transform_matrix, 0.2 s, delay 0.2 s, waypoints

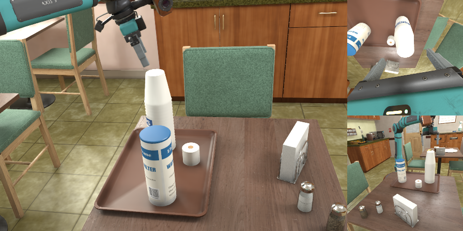R 761 7 1086, 27 -15 -95, 50 87 0, 109. Camera 218 -871 1438, 51 71 -49, 78 -62 -8
matrix: -0.823 0.502 0.266 0.761 0.478 0.865 -0.153 0.007 -0.307 0.001 -0.952 1.086; gripper: 0.109

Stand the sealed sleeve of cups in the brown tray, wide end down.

done
